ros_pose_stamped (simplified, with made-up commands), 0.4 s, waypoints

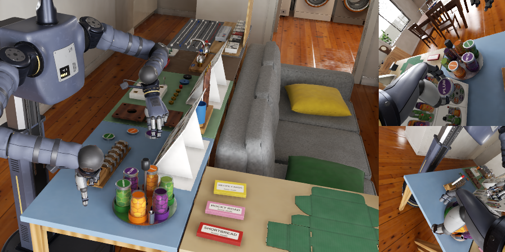R 399 -340 173, 0 0 -100, -64 77 0, 66, tips 15 6 124, 24 87 126, 7 87 125, -10 41 66, -21 39 60. L 443 66 202, 2 -2 -100, -70 71 -2, 47, tips 15 -14 124, 24 -75 125, 6 -75 125, -10 -43 56, -22 -41 51. Base. Camera 1057 -1274 1034, -29 83 -48, 93 36 7
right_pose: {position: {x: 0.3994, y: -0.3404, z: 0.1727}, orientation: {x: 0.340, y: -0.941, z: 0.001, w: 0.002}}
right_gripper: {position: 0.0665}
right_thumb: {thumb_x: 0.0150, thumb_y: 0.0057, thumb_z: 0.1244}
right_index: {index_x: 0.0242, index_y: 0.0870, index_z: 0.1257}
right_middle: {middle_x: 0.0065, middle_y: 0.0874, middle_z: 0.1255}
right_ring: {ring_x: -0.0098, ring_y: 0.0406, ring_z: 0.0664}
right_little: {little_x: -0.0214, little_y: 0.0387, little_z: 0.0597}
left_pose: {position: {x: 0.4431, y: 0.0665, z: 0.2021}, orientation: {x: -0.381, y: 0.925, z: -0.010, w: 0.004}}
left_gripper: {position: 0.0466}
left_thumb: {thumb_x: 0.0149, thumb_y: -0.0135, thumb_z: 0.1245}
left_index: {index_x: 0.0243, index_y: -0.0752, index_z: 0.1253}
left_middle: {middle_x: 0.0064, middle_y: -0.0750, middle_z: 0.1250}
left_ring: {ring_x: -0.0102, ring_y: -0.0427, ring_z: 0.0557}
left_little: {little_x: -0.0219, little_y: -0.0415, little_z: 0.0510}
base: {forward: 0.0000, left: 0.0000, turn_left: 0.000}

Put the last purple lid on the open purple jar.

right_pose: {position: {x: 0.3992, y: -0.3406, z: 0.1728}, orientation: {x: 0.340, y: -0.941, z: 0.000, w: 0.002}}
right_gripper: {position: 0.0668}
right_thumb: {thumb_x: 0.0152, thumb_y: 0.0057, thumb_z: 0.1243}
right_index: {index_x: 0.0242, index_y: 0.0872, index_z: 0.1257}
right_middle: {middle_x: 0.0065, middle_y: 0.0876, middle_z: 0.1255}
right_ring: {ring_x: -0.0098, ring_y: 0.0406, ring_z: 0.0665}
right_little: {little_x: -0.0212, little_y: 0.0387, little_z: 0.0597}
left_pose: {position: {x: 0.5041, y: -0.0293, z: 0.2318}, orientation: {x: -0.373, y: 0.928, z: -0.012, w: 0.005}}
left_gripper: {position: 0.0321}
left_thumb: {thumb_x: 0.0160, thumb_y: -0.0300, thumb_z: 0.1222}
left_index: {index_x: 0.0229, index_y: -0.0664, index_z: 0.1244}
left_middle: {middle_x: 0.0062, middle_y: -0.0676, middle_z: 0.1231}
left_ring: {ring_x: -0.0104, ring_y: -0.0428, ring_z: 0.0556}
left_little: {little_x: -0.0214, little_y: -0.0415, little_z: 0.0509}
